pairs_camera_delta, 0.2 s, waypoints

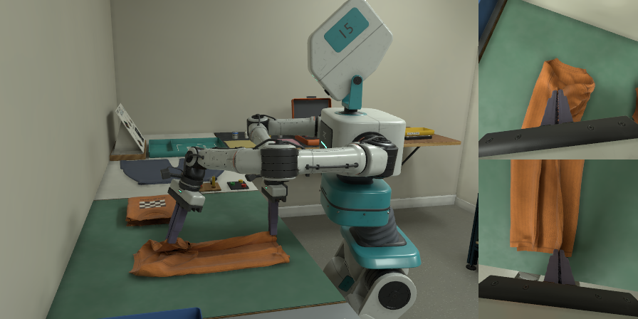R 113 240 1352, 0 98 20, -21 -19 96, 3. L -203 235 1199, -34 92 18, -58 -35 74, 3. Base. Camera 1416, 1 -97 -25

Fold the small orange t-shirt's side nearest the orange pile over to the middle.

R: position x=-2 y=-8 z=+6 rotation rx=+0.6 ry=+0.0 rz=-0.1 grip=-2 | L: position x=+0 y=-16 z=+10 rotation rx=-1.0 ry=+3.7 rz=-0.4 grip=+2 | base forward=+0 left=+0 turn_left=+0.0
